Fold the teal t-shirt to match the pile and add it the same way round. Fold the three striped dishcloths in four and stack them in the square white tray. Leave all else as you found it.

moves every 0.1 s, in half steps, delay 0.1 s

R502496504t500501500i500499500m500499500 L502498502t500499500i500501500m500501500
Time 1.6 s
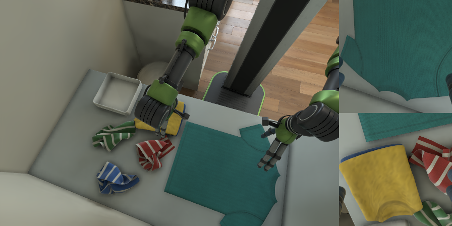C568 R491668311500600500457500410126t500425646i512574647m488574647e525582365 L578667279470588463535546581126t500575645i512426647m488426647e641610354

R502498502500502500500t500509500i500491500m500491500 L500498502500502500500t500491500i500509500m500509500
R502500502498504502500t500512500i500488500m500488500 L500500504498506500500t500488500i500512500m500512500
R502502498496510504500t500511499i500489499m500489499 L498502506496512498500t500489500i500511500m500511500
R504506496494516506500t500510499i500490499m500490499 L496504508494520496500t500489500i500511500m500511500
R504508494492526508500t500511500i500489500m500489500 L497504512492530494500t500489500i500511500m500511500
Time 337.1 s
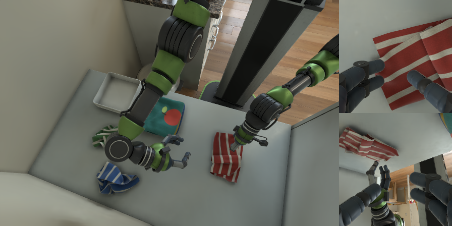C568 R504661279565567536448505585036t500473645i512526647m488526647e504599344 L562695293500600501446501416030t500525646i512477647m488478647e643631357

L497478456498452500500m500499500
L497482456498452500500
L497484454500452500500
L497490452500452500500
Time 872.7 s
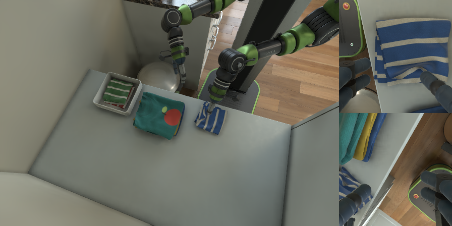C568 R504682369509594467475534591063t500460646i512540647m488540647e570629446 L540689333504600495447498415063t500541646i512460647m488460647e628627380

R490498509494508498500 L455520493504510496500
L464520496
L468520498502506498500
L472520498502504498500
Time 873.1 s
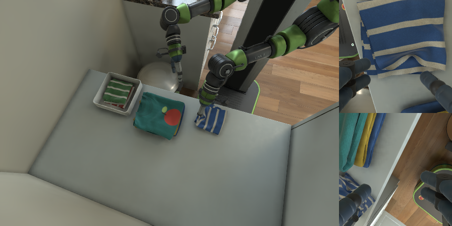C568 R501682371508593464481537591063t500460646i512540647m488540647e571629445 L532693332507600497442502419063t500541646i512460647m488460647e619624377

L476518497
L482516497502502498500
L486514499502502500500
L490512501502502500500
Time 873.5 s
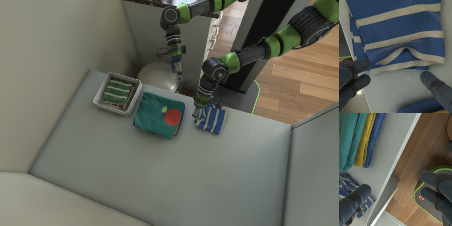C568 R501682371508593463481537591063t500460646i512540647m488540647e571629445 L528696331508600498441504420063t500541646i512460647m488460647e613621375

L494510500502502500500
hold
L502506500
L502502500
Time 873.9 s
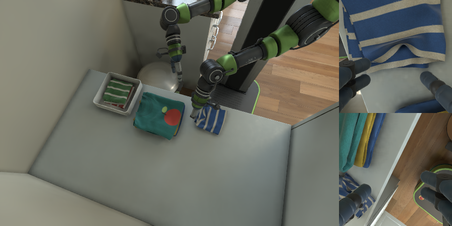C568 R501682371508593463481537591063t500460646i512540647m488540647e571629445 L526698331509600499440505420063t500541646i512460647m488460647e611620374

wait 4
R504498500 L504498500
hold
hold
L504498500
hold
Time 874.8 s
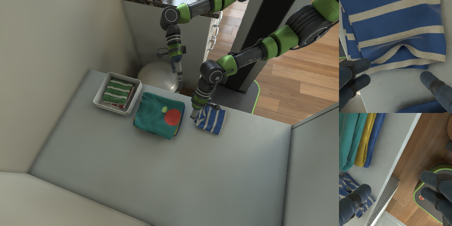C568 R501682371508593463481537591063t500460646i512540647m488540647e571629445 L527698331509600499440505420063t500541646i512460647m488460647e611620374

hold
L504502500
L504506500
L506510500
L506512500
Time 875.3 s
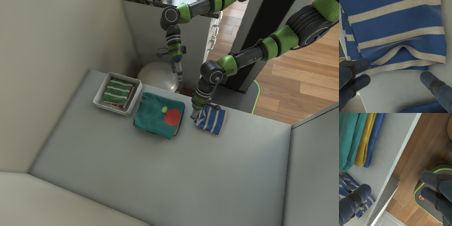C568 R501682371508593463481537591063t500460646i512540647m488540647e571629445 L527699331509600499440505420063t500541646i512460647m488460647e611620374

L508514500
L508514500
L506514500
L506516500
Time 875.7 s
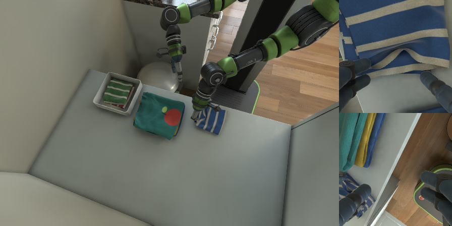C568 R501682371508593463481537591063t500460646i512540647m488540647e571629445 L528701330509600499440505420063t500541646i512460647m488460647e611620374

L506514500
L504512500
hold
hold
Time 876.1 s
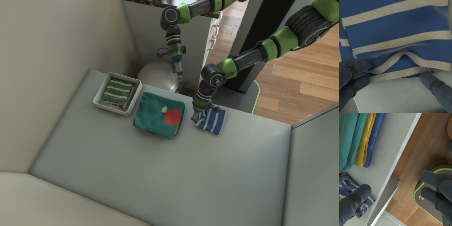C568 R501682371508593463481537591063t500460646i512540647m488540647e571629445 L528704330509600499440505420063t500541646i512460647m488460647e611620373

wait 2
L504500504t500503500i500498500m500498500
L506500504t500505500i500496500m500496500
L506500506t500506500i500496500
L506500506t500506500i500496500m500496500
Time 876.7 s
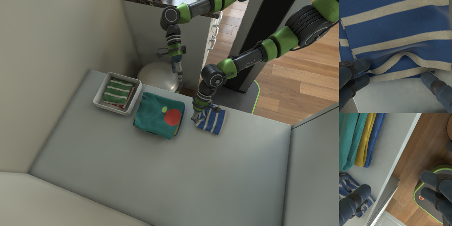C568 R501682371508593463481537591063t500460646i512540647m488540647e571629445 L528704331509600499440505420067t500542646i512459647m488459647e611620374

L506500506t500506500i500496500m500497500
L506500506498500500500t500505500
hold
L504500504m500499500
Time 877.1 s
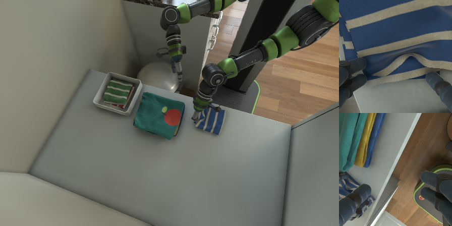C568 R501682371508593463481537591063t500460646i512540647m488540647e571629445 L529704331509600499440505420077t500549646i512455647m488455647e612620374

Li500501500m500501500
Lt500495500i500504500m500504500
Lt500490500i500507500m500508500
Lt500486499i500509499m500509499
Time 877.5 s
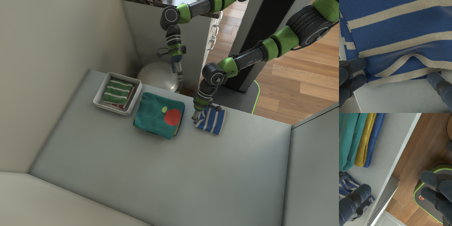C568 R501682371508593463481537591063t500460646i512540647m488540647e571629445 L529704332509600498440504420077t500550646i512455647m488456647e612620374

Lt500490499m500507499
Lt500493500i500506500m500506500
Li500505500m500505500
hold
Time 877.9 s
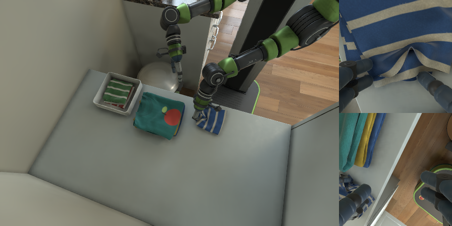C568 R501682371508593463481537591063t500460646i512540647m488540647e571629445 L529704332509600498440504420056t500537645i512464646m488465646e612620374

Li500503500m500503500
Lt500499500
hold
Li500501500
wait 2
Lt500504501i500496501m500496501
Lt500510501i500489501m500488501
Lt500513500i500485500m500484500
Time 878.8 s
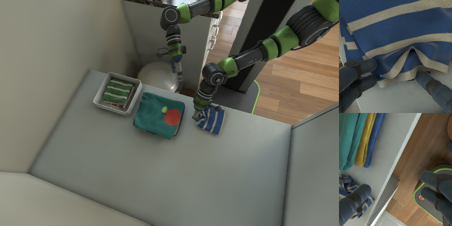C568 R501682371508593463481537591063t500460646i512540647m488540647e571629445 L529704332509600498440504420050t500535645i512467646m488468646e612620374

Lt500512500
Lt500509499
Lt500506499i500497500
Lt500504499
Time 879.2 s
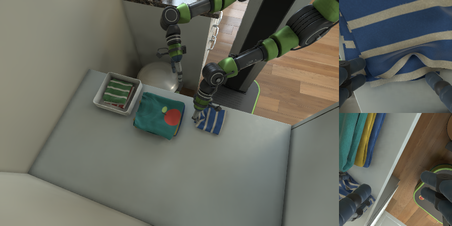C568 R501682371508593463481537591063t500460646i512540647m488540647e571629445 L529704332509600498440504420078t500549646i512454647m488454646e612620374

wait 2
Lt500499500
hold
L502498500502500500500
Lt500498501
L502498500504500498500t500498501
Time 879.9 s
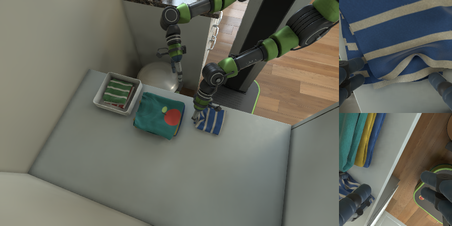C568 R501682371508593463481537591063t500460646i512540647m488540647e571629445 L529704332509600498440504420082t500552645i512452647m488453646e612620374

L502496500504500498500t500498501
L502496500506500496500t500498500
L502496502506500496500t500498500
L502496502
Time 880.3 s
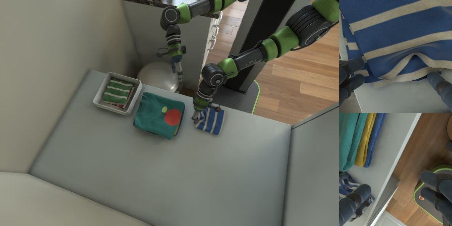C568 R501682371508593463481537591063t500460646i512540647m488540647e571629445 L529704331510600500440506420080t500550646i512452647m488453646e611620374

L502492502504500498500
L502486500
L502480500500500500500
L502474500496500502500
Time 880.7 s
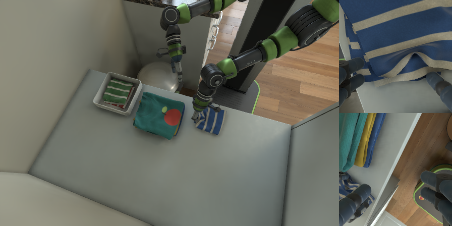C568 R501682371508593463481537591063t500460646i512540647m488540647e571629445 L529703332512599503440509421079t500549646i512452647m488453646e610619373

L504472502
L504470502494500504500
L504474502
L502480502494500504500
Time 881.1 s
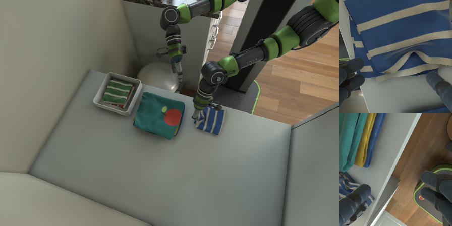C568 R501682371508593463481537591063t500460646i512540647m488540647e571629445 L529699331510599501440507420079t500549646i512452647m488453646e612621374

hold
L502494502
hold
hold
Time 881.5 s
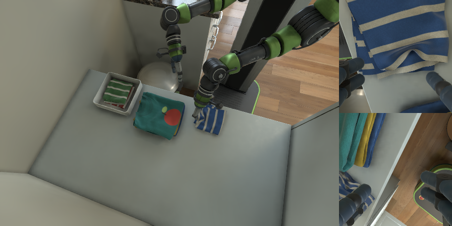C568 R501682371508593463481537591063t500460646i512540647m488540647e571629445 L529697332509600499440504420079t500549646i512452647m488453646e614622375

Lm500501500
L504498500t500491500i500509500m500510500
L508498500t500488500i500512500m500513500
L512500497500498502500t500488500i500512500m500512500
L516500497500496502500t500488500i500512500m500512500
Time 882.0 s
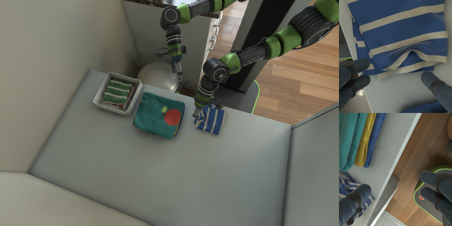C568 R501682371508593463481537591063t500460646i512540647m488540647e571629445 L529697331509600498440504420061t500540646i512461647m488462646e615622375

L520500493500494502500t500488500i500512500m500512500
L522498493500494502500t500492500i500508500m500507500
L523498491500494502500t500491498i500507499m500506499
L525500491500492504500t500496500i500504500m500503500
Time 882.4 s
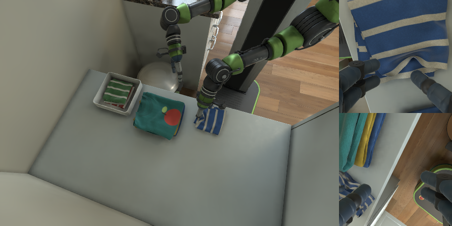C568 R501682371508593463481537591063t500460646i512540647m488540647e571629445 L532697330508600499442504419038t500528646i512473647m488473646e617623376

L523500491500492504500t500492498i500506499m500506499
L521500491500492504500t500483494i500514496m500513496
L520500491500492502500t500498500i500503500m500501500
L518500491500492502500t500506502i500497501
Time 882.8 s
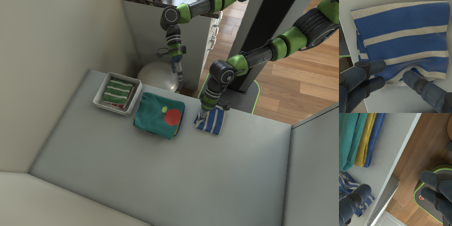C568 R501682371508593463481537591063t500460646i512540647m488540647e571629445 L535697329506600499445503416015t500514642i512483645m488483644e620624376

L517500489502492502500
L515502489502494504500
L515502489502492504500
L513502489500492504500
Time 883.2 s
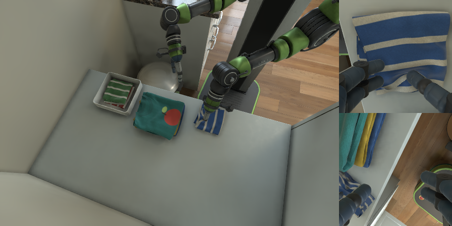C568 R501682371508593463481537591063t500460646i512540647m488540647e571629445 L537697327505600500449503414029t500523645i512478646m488478646e622625376

L511502487500492502500
L509504483500492502500
L509506481500490502500
L507506482500490504500
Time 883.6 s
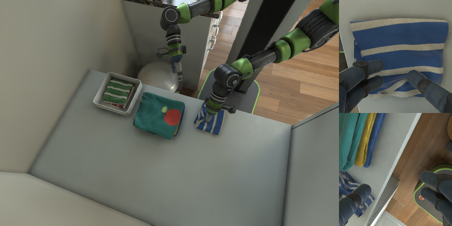C568 R501682371508593463481537591063t500460646i512540647m488540647e571629445 L539698325503600501452502412029t500523645i512477646m488478646e623625375

L505508486502490504500
L505508490502492504500
L504510494502492502500
L502512498
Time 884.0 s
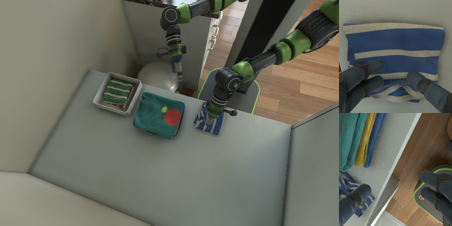C568 R501682371508593463481537591063t500460646i512540647m488540647e571629445 L539699323501600502457502410029t500523645i512477646m488478646e622625374

L500512500
L498514504
L498512504
L498508506
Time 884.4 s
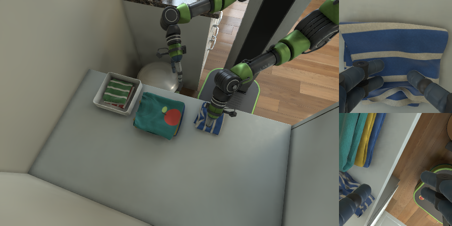C568 R501682371508593463481537591063t500460646i512540647m488540647e571629445 L539701322501600503459503409029t500523645i512477646m488478646e621624374

L496506508
L495504510
L491502513
L489500515
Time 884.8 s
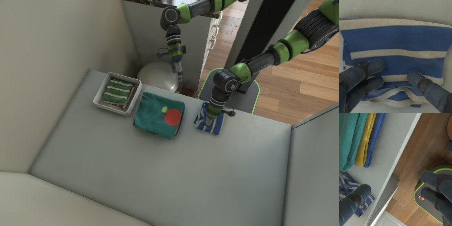C568 R501682371508593463481537591063t500460646i512540647m488540647e571629445 L538703323501600502459503409029t500523645i512477646m488478646e621624374

L489500517
L489500517
L489500515
L489498515
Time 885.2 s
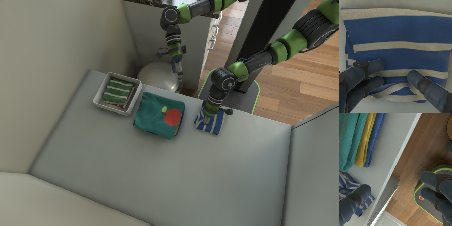C568 R501682371508593463481537591063t500460646i512540647m488540647e571629445 L536703326501600502459503409029t500523645i512477646m488478646e619624374

L489498515
L489498515
L489498515
L491498515
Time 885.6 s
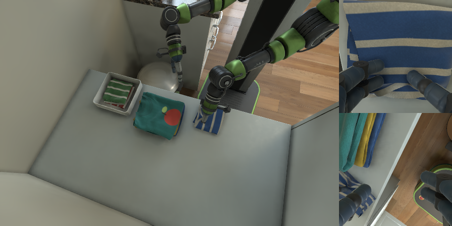C568 R501682371508593463481537591063t500460646i512540647m488540647e571629445 L534703328501600502459503409029t500523645i512477646m488478646e618623375

L495498512
hold
hold
hold
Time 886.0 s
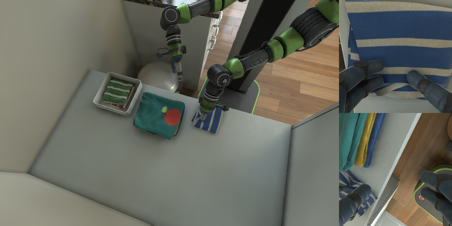C568 R501682371508593463481537591063t500460646i512540647m488540647e571629445 L533703329501600502459503409029t500523645i512477646m488478646e617623375

hold
Lt500509500i500492500m500491500
L502498502
L502494504498498500500
L502492506498496500500
L502490508498494502500
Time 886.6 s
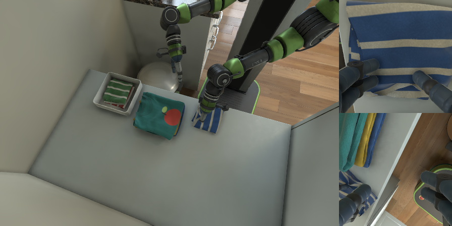C568 R501682371508593463481537591063t500460646i512540647m488540647e571629445 L533703330501600502459503409044t500532645i512470646m488470646e617623375

L502490508500494502500
L502490508500494502500
L503490510500494500500
L503492510498492500500
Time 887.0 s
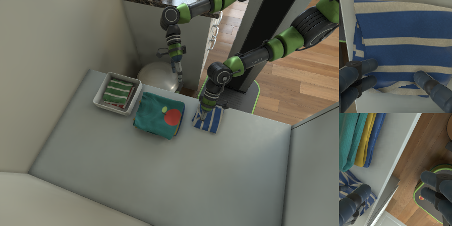C568 R501682371508593463481537591063t500460646i512540647m488540647e571629445 L533701331500600502461502408046t500532645i512469646m488469646e618623376

L503494512
L503494512
L501496514498498502500
L499498516
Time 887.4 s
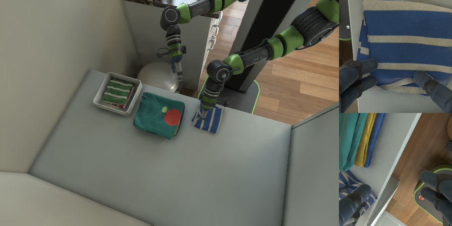C568 R501682371508593463481537591063t500460646i512540647m488540647e571629445 L533701332500600501465501406046t500532645i512469646m488469646e618623377

L499498518
L497500518498498500500
L497498516496500500500
L497500516
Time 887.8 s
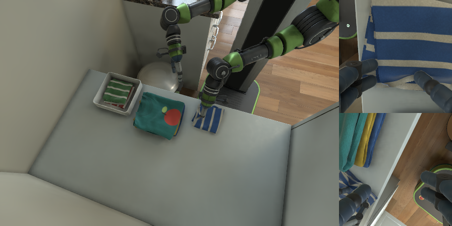C568 R501682371508593463481537591063t500460646i512540647m488540647e571629445 L533700335500600500465500406046t500532645i512469646m488469646e619624378

L499500514496500502500
L501502510
L502506508
L502510506498500500500
